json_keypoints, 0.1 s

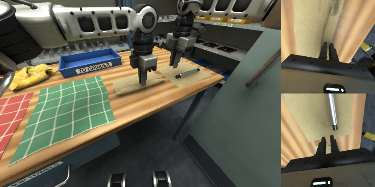R 536 -182 917, 0 0 -100, -91 -41 0, 15. L 448 -28 885, 0 0 -100, -91 -41 0, 9. Base. Head -3 43. Camera 123 -4 1120, 73 -4 -68, -5 -100 0
{"right": {"points": [535.7, -181.5, 1036.7, 552.0, -174.4, 916.7, 520.0, -188.8, 916.7]}, "left": {"points": [448.2, -27.9, 1004.5, 435.2, -33.8, 884.5, 461.3, -22.1, 884.5]}, "base": [0.0, 0.0, 0.000], "head": [-0.050, 0.751]}

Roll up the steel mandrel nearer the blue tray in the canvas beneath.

{"right": {"points": [535.8, -181.4, 1036.7, 552.1, -174.3, 916.7, 520.0, -188.8, 916.7]}, "left": {"points": [448.5, -28.3, 1003.5, 435.2, -34.2, 883.5, 461.9, -22.2, 883.5]}, "base": [-0.1, 0.0, 0.000], "head": [-0.047, 0.751]}
